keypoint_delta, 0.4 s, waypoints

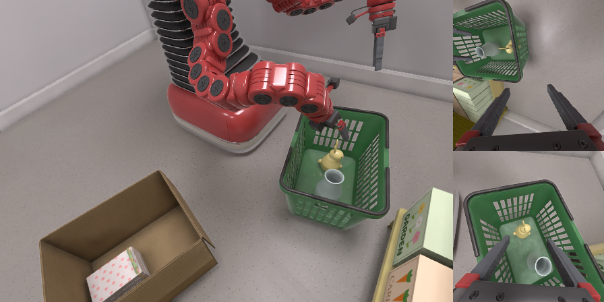R 261 535 501, 47 85 25, 64 -13 -76, 80. L 448 445 704, 7 90 -42, 40 36 84, 80. Camera 795, -10 75 65, 99 14 0

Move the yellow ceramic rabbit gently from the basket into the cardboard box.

R546612535522490508483513480 L500500500500501501500501501
